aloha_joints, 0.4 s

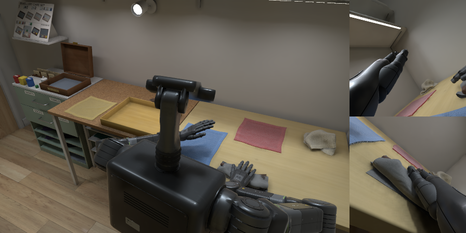R joints 69 34 -105 115 -12 -82 104, 499 -85 713, 47 0 -88, 88 2 47, 30, tips 55 104 74, 27 144 97, 4 154 102, -18 145 97, -40 123 85. L joints 45 47 -54 83 -1 39 58, 568 127 835, 44 -78 -44, -20 39 -90, 30, tips 56 -104 74, 27 -144 97, 4 -154 102, -17 -145 97, -40 -122 86. Torso joints 198. Base. Camera -337 -272 1602, 71 46 -54, 54 -84 -1
[0.791, 0.814, -0.936, 1.450, -0.014, 0.681, 1.008, 0.31, 0.056, -0.104, 0.074, 0.027, -0.144, 0.097, 0.004, -0.154, 0.102, -0.017, -0.145, 0.097, -0.040, -0.122, 0.086, 1.210, 0.596, -1.832, 2.009, -0.213, -1.434, 1.808, 0.31, 0.055, 0.104, 0.074, 0.027, 0.144, 0.097, 0.004, 0.154, 0.102, -0.018, 0.145, 0.097, -0.040, 0.123, 0.085, 0.198, 0.000, 0.000, 0.000]

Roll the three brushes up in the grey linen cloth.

[0.791, 0.814, -0.936, 1.451, -0.014, 0.681, 1.008, 0.31, 0.056, -0.104, 0.074, 0.027, -0.144, 0.096, 0.004, -0.154, 0.102, -0.017, -0.145, 0.097, -0.040, -0.122, 0.086, 1.218, 0.587, -1.814, 1.966, -0.195, -1.395, 1.799, 0.31, 0.056, 0.104, 0.074, 0.027, 0.144, 0.097, 0.004, 0.154, 0.102, -0.018, 0.144, 0.097, -0.040, 0.124, 0.084, 0.198, 0.000, 0.000, 0.000]
